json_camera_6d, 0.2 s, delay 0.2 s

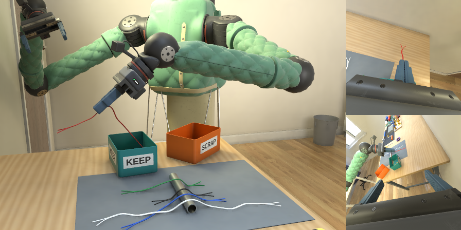R -410 -236 1087, 43 71 -55, -90 39 -19, 110. L -180 -18 821, -73 68 -5, -29 -24 93, 0. Camera 352, 0 -97 -25
{"right": {"position": [-0.410, -0.236, 1.087], "rotation": [-0.083, -0.580, -0.810, -0.900, 0.393, -0.189], "gripper": 0.110}, "left": {"position": [-0.180, -0.018, 0.821], "rotation": [-0.619, -0.691, -0.374, -0.293, -0.239, 0.926], "gripper": 0.000}}

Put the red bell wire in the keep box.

{"right": {"position": [-0.410, -0.237, 1.088], "rotation": [-0.082, -0.581, -0.810, -0.901, 0.391, -0.189], "gripper": 0.110}, "left": {"position": [-0.116, -0.029, 0.847], "rotation": [-0.746, -0.547, -0.379, -0.293, -0.242, 0.925], "gripper": 0.000}}
